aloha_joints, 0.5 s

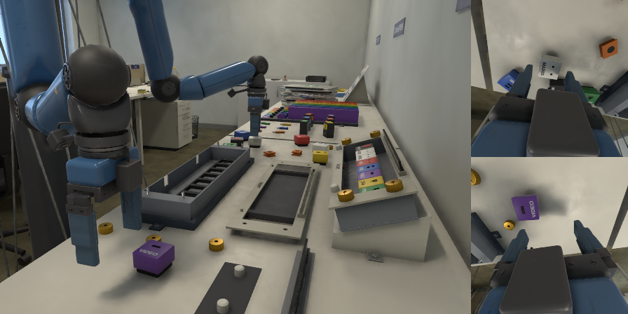R joints 34 0 110 0 -110 -34, 370 -410 868, 0 0 -100, 0 -100 0, 94. L joints 36 3 105 0 -109 -28, 377 435 860, 0 0 -100, 14 -99 0, 66. Torso joints 713. Base. Camera 664 -804 1118, -27 92 -27, 96 28 2
[0.634, 0.055, 1.840, -0.002, -1.896, -0.497, 0.70, 0.591, 0.004, 1.926, 0.000, -1.928, -0.591, 1.00, 0.713, 0.000, 0.000, 0.000]

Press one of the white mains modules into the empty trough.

[0.634, 0.055, 1.821, -0.001, -1.878, -0.501, 0.70, 0.590, 0.004, 1.926, 0.000, -1.928, -0.590, 1.00, 0.713, 0.000, 0.000, 0.000]
